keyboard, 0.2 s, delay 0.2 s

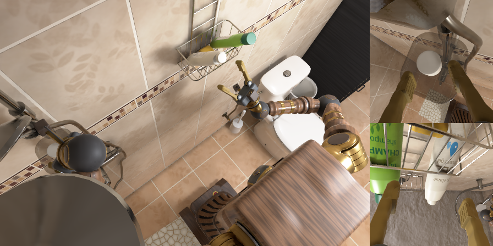R 174 749 492, -65 -71 29, -59 23 -77, 93. L -294 627 176, -57 79 22, 35 0 94, 52. Camera 2215, 2 92 39, 100 -2 0

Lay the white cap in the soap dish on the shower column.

L> d19 r15 s7 j2 z14
